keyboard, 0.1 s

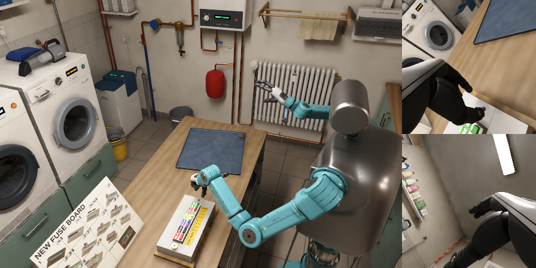R 287 720 1356, -70 22 67, -39 -91 -11, 96, tips 15 -12 123, 21 106 124, 4 106 125. L -38 1042 985, 0 100 0, 62 0 -79, 22, tips 15 -21 124, 15 -73 125, 7 -44 74. Base. Camera 2014, -2 58 81, 100 3 0

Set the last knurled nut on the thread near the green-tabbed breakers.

L> x1 B 2 -3 -0.3
